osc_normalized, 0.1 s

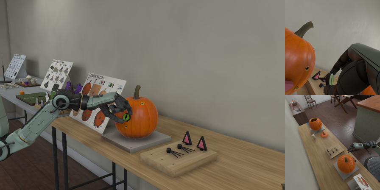R 658 -10 913, 68 7 -73, 73 0 68, 16, tips 19 33 149, 20 82 150, 8 54 76, -14 52 67. Base. Camera 661 -1173 1244, 6 98 -20, 100 -6 1

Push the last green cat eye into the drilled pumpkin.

[-0.040, 0.043, 0.020, 0.066, -0.029, 0.006, 0.98, 0.000, 0.000, 0.000, 0.000, 0.000, 0.000, 0.000, 0.000, 0.000, 0.000, 0.000, 0.000, 0.000, 0.000, 0.000]
